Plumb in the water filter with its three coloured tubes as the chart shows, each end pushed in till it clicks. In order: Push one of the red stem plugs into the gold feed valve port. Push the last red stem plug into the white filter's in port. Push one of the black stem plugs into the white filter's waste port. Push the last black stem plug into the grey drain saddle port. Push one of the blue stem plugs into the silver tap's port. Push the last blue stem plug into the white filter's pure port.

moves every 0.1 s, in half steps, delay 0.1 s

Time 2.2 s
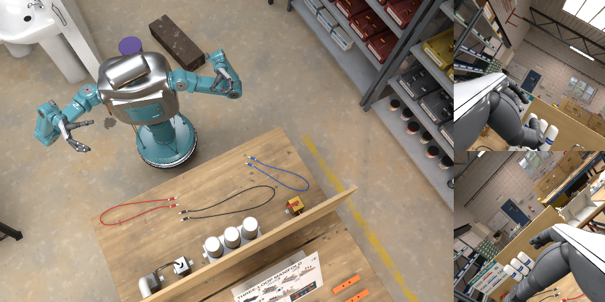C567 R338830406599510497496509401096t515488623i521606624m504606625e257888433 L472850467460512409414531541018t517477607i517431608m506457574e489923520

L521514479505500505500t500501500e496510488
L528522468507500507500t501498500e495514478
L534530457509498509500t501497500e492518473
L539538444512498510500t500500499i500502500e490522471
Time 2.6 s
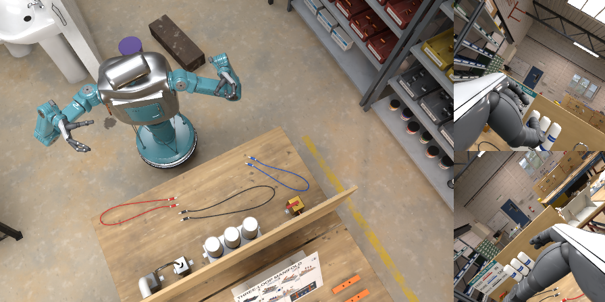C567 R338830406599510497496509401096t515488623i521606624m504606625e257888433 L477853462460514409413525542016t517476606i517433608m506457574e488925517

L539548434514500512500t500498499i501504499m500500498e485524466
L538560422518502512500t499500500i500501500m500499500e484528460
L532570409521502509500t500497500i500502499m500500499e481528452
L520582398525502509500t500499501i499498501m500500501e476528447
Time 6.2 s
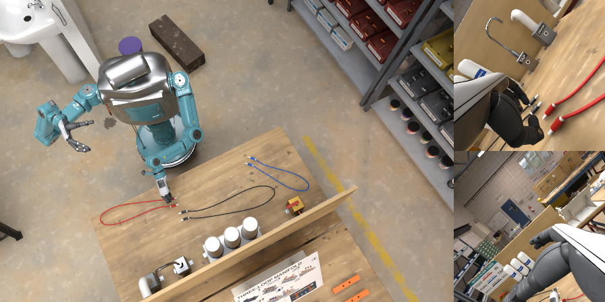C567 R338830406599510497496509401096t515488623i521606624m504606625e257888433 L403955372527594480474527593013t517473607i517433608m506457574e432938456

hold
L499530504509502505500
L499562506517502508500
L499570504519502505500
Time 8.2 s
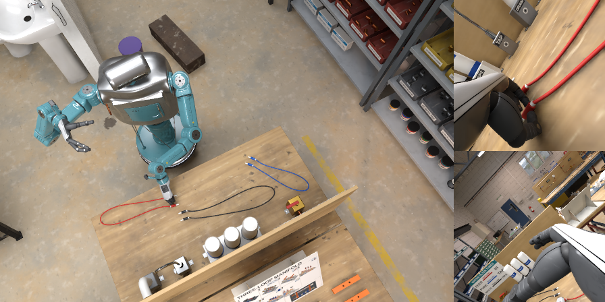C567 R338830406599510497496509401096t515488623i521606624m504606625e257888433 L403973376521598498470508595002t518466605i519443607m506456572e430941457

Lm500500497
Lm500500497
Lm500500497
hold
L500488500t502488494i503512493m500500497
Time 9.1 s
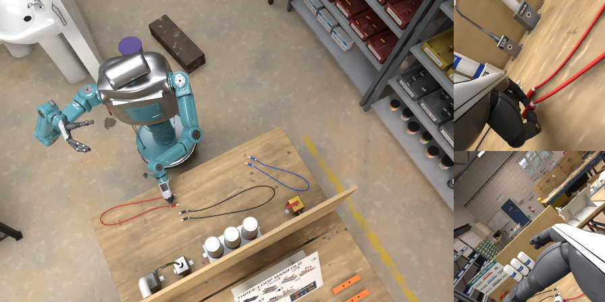C567 R338830406599510497496509401096t515488623i521606624m504606625e257888433 L403966376521598497472509596001t518465606i519443607m506456564e431940457

L529474536496530499500
L532478542496534501500
L532478542496536501500
L532480544498536498500
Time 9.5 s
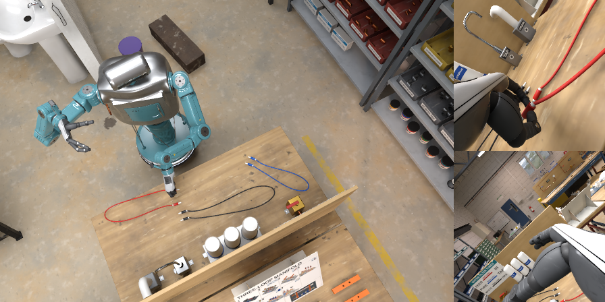C567 R338830406599510497496509401096t515488623i521606624m504606625e257888433 L409960383520597490492512599001t518465606i519443608m506455563e443942462

L534480544498536498500
L534480544496536501500
L534480544496536501500e572484551
L534480544498536500500
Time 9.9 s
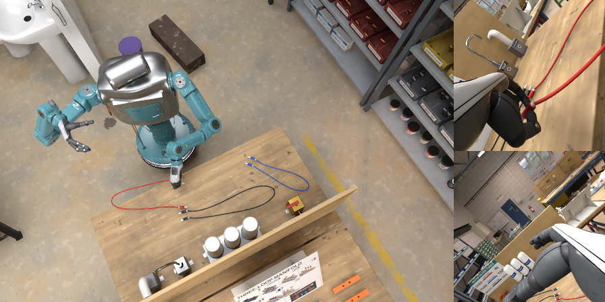C567 R338830406599510497496509401096t515488623i521606624m504606625e257888433 L416956392518597482519515597001t518465606i519443608m506455563e458942472

L534480544498536500500
L527484533498528500500
L514492514
L502498502
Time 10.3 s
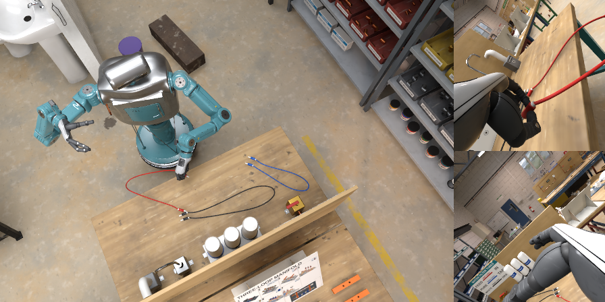C567 R338830406599510497496509400096t515488623i521606624m504606625e257888433 L422951401513596476542517589001t518465606i519443608m506455563e471938483

L500500498500500502500
hold
L502500500500500500500
hold
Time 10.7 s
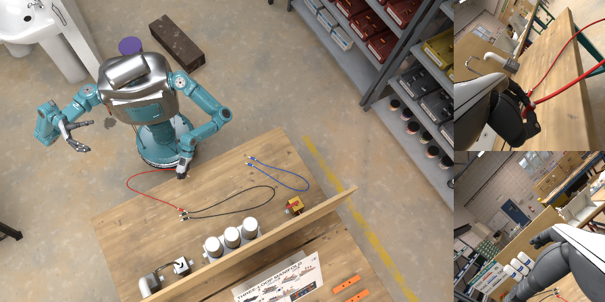C567 R338830406599510497496509401096t515488623i521606624m504606625e257888433 L423951401512596475543517589001t518465606i519443608m506455563e472937484

hold
B501502500
B505508502
B511517504
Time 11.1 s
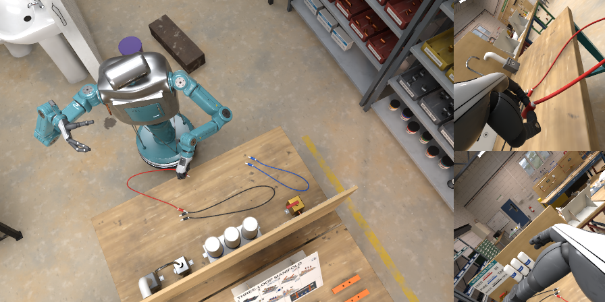C567 R338830406599509497496509400096t515488623i521606624m504606625e257888433 L423951401512596476543517589001t518465606i519443608m506455563e472937484

B517525506
B522533508
B525540510
B529546511
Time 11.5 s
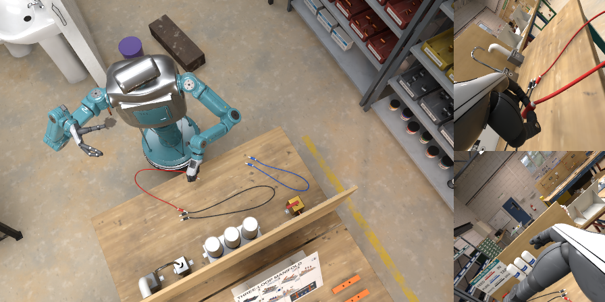C567 R354830400600509499498509400096t515488623i521606624m504606625e271888427 L440951397513596476541517590001t518465606i519443608m506455563e484937481

B532550512
B534553513
B535555514
B535556514
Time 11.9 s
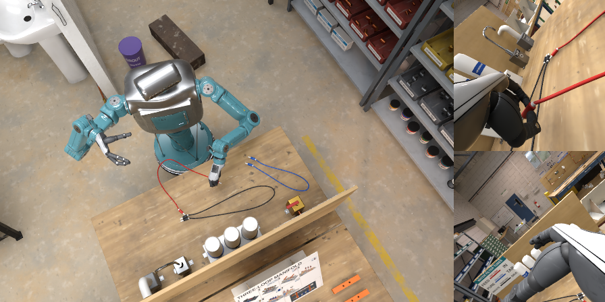C567 R385830390599510503502509400096t515488623i521606624m504606625e299888414 L470951390514596476538517591001t518465606i519443608m506455563e510937476

B535554513
B533552512
B531548511
B527543511
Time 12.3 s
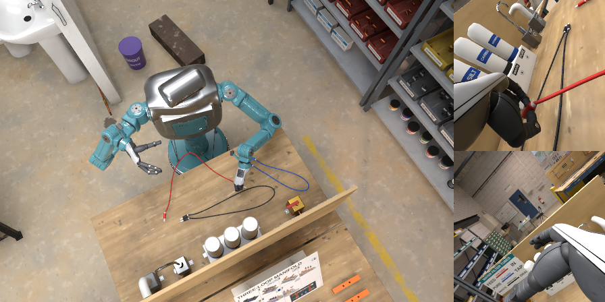C567 R417830381599510507506509401096t515488623i521606624m504606625e331888402 L502951385514596477534517592001t517465606i519443608m506455563e539937472

B523537509
B519530507
B515522505
B509513504
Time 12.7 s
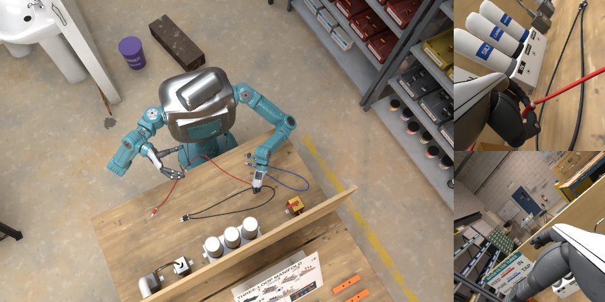C567 R439830376599510509508509401096t515488623i521606624m504606625e353888394 L523951382515596477532517593001t517465606i519443608m506455563e560937470

hold
hold
Lt503485492
hold
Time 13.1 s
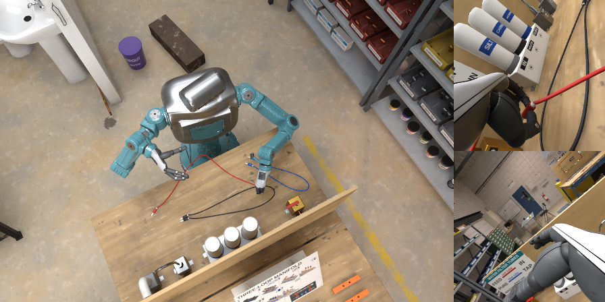C567 R441830375599510510509509401096t515488623i521606624m504606625e358888392 L526951382515596477531517593001t517465606i519443608m506455563e564937470

hold
hold
hold
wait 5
L518514512498514500500
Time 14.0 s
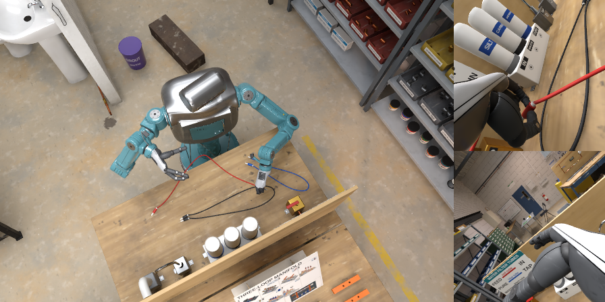C567 R441830375599510510509509401096t515488623i521606624m504606625e358888392 L526951382515596477531517593001t518465606i519443608m506455563e564937470

L533528522498528500500
L542530528496534501500
L542522528496534503500
L540514527496532503500
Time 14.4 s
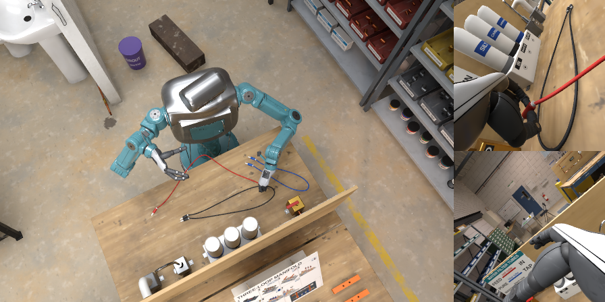C567 R441830375599510510509509401096t515488623i521606624m504606625e358888392 L532955385511596473546519587001t518465606i519443608m506455563e569935480

L540508525496532503500
L540504525496534503500
L540502525496534503500
L540504525496534503500
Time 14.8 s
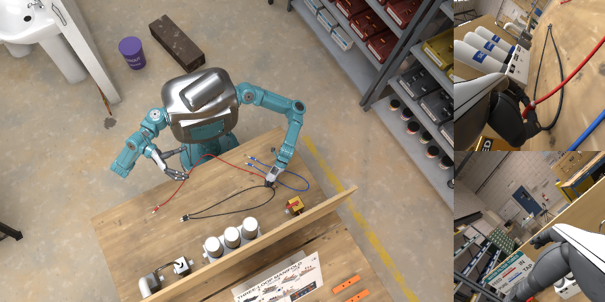C567 R441830375599510510509509401096t515488623i521606624m504606625e358888392 L540958391503595469565522573001t518465606i519443608m506455563e573929489

L540506527496534503500
L542508526498534502500
L538508523498532502500
L522504513498520500500
